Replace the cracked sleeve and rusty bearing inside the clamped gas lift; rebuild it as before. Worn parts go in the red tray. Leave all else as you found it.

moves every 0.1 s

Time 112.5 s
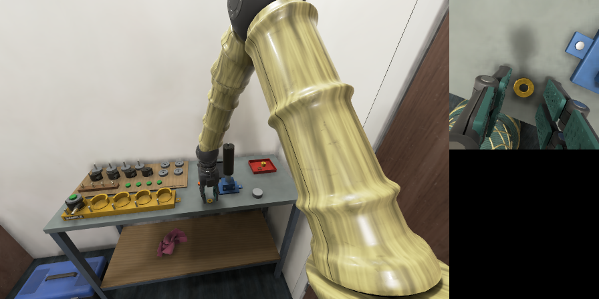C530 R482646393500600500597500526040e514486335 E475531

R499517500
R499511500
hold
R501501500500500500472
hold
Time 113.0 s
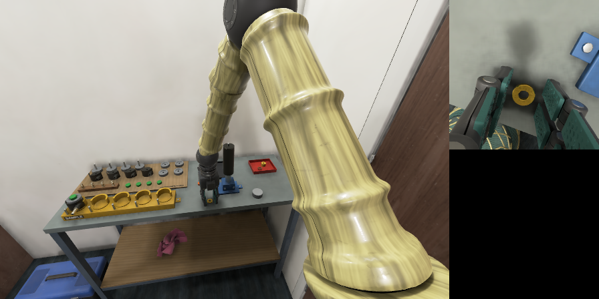C530 R483650393500600500597500526029e512489338 E475531

hold
R499501499
hold
hold
R500489500500500500490e507493495
R500475501
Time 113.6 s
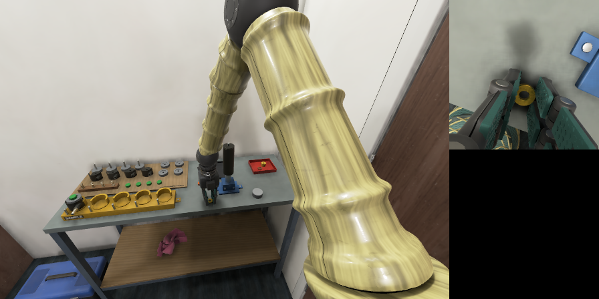C530 R483648393500600500597500526020e513488337 E475531

R502460506
R503453511
R504450515
R504449516
R504448516
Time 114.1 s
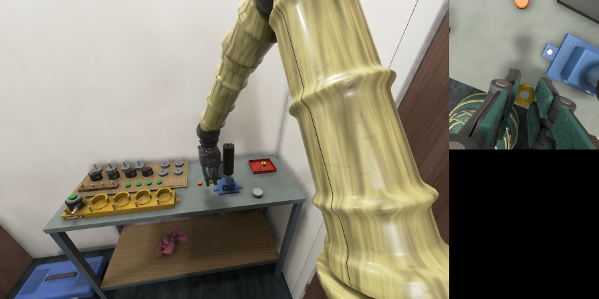C530 R484626398500600500597500526020e522477326 E475531

R504449516
R504449516
R504449516
R506449517
R510451517
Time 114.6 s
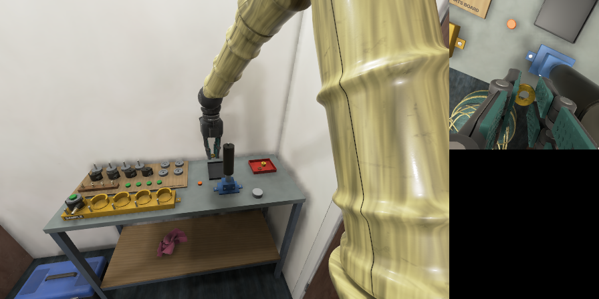C530 R486597407500600500597500526020e530469318 E475531

R520458518
R529468519e524497498
R533482516e524499502
R530493512e519500503
R516498506e509500502
